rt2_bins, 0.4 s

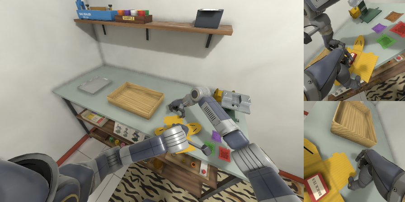R 621 -6 830, -5 -7 -100, 58 81 -9, 37, tips 15 11 113, 15 83 114, 6 43 74, -10 40 67, -21 39 60. L 430 -41 852, 6 0 -100, -97 22 -6, 37, tips 15 -11 113, 15 -83 114, 6 -43 75, -10 -40 66, -21 -39 59. Base. Camera 115 22 1371, 72 19 -66, 25 -97 0

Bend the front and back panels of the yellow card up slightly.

0 129 131 127 128 128 127 157 128 128 128 128 128 128 128 128 128 128 128 128 128 128 128 126 93 111 125 127 148 157 128 128 128 128 128 128 128 128 128 128 128 128 128 128 128 128 128 128
